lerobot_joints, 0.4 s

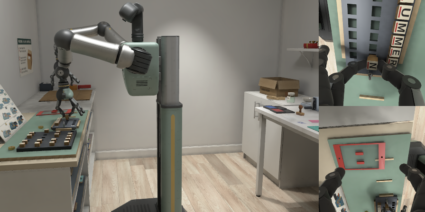R joints 144 49 -146 99 -75 30 -54, 512 -411 202, -1 -1 -100, -100 -1 1, 100, tips 0 -59 145, 23 101 130, 0 58 147, -23 102 129. L joints 109 -2 -111 94 -67 20 6, 451 -75 70, -5 1 -100, 100 0 -5, 13, tips 0 17 144, 23 -80 145, 0 -14 146, -23 -89 140. Torso joints 658. Base. Camera 216 1772 454, -15 -97 -19, -99 16 0
{"right_j1.pos": 144.4, "right_j2.pos": 49.3, "right_j3.pos": -146.5, "right_j4.pos": 99.1, "right_j5.pos": -75.2, "right_j6.pos": 29.8, "right_j7.pos": -53.8, "right_grip.pos": 79, "right_thumb_x.pos": 0.0, "right_thumb_y.pos": -59.4, "right_thumb_z.pos": 145.4, "right_index_x.pos": 23.0, "right_index_y.pos": 101.3, "right_index_z.pos": 130.4, "right_middle_x.pos": 0.0, "right_middle_y.pos": 58.2, "right_middle_z.pos": 146.6, "right_ring_x.pos": -23.0, "right_ring_y.pos": 102.2, "right_ring_z.pos": 129.3, "left_j1.pos": 108.5, "left_j2.pos": -2.4, "left_j3.pos": -110.8, "left_j4.pos": 93.5, "left_j5.pos": -67.4, "left_j6.pos": 20.1, "left_j7.pos": 6.1, "left_grip.pos": 10, "left_thumb_x.pos": 0.0, "left_thumb_y.pos": 16.7, "left_thumb_z.pos": 144.5, "left_index_x.pos": 23.0, "left_index_y.pos": -80.4, "left_index_z.pos": 144.5, "left_middle_x.pos": 0.0, "left_middle_y.pos": -14.1, "left_middle_z.pos": 146.0, "left_ring_x.pos": -23.0, "left_ring_y.pos": -89.1, "left_ring_z.pos": 140.0, "t1.pos": 658.1, "forward.pos": 0.0, "left.pos": 0.0, "turn_left.pos": 0.0}

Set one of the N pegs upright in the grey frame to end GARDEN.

{"right_j1.pos": 144.4, "right_j2.pos": 49.3, "right_j3.pos": -146.5, "right_j4.pos": 99.1, "right_j5.pos": -75.2, "right_j6.pos": 29.8, "right_j7.pos": -53.8, "right_grip.pos": 79, "right_thumb_x.pos": 0.0, "right_thumb_y.pos": -59.7, "right_thumb_z.pos": 145.3, "right_index_x.pos": 23.0, "right_index_y.pos": 103.2, "right_index_z.pos": 129.2, "right_middle_x.pos": 0.0, "right_middle_y.pos": 58.6, "right_middle_z.pos": 146.9, "right_ring_x.pos": -23.0, "right_ring_y.pos": 102.3, "right_ring_z.pos": 129.2, "left_j1.pos": 108.2, "left_j2.pos": -2.0, "left_j3.pos": -110.7, "left_j4.pos": 93.9, "left_j5.pos": -67.0, "left_j6.pos": 19.7, "left_j7.pos": 6.1, "left_grip.pos": 0, "left_thumb_x.pos": 0.0, "left_thumb_y.pos": 1.5, "left_thumb_z.pos": 138.5, "left_index_x.pos": 23.0, "left_index_y.pos": -80.3, "left_index_z.pos": 144.6, "left_middle_x.pos": 0.0, "left_middle_y.pos": 7.8, "left_middle_z.pos": 135.7, "left_ring_x.pos": -23.0, "left_ring_y.pos": -90.0, "left_ring_z.pos": 140.0, "t1.pos": 658.1, "forward.pos": 0.0, "left.pos": -0.1, "turn_left.pos": 0.0}
